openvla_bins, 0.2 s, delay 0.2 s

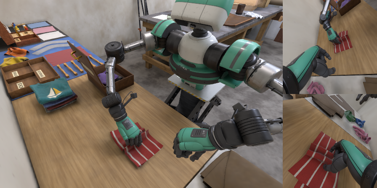R -33 213 730, 4 74 67, 66 48 -57, 32, tips 15 13 125, 14 77 126, 7 44 74, -10 40 66, -21 39 60. L 137 187 496, -7 81 58, 87 33 -36, 19, tips 15 -23 125, 15 -71 126, 7 -44 74, -10 -40 66, -21 -39 59. Base. Camera 641, 0 -78 -63

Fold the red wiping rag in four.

128 128 128 128 128 128 0 130 145 122 130 112 122 128 128 127 128 128 127 128 128 127 128 128 128 128 128 128 52 128 128 128 128 128 128 128 128 128 128 128 128 128 128 128 128 128 128
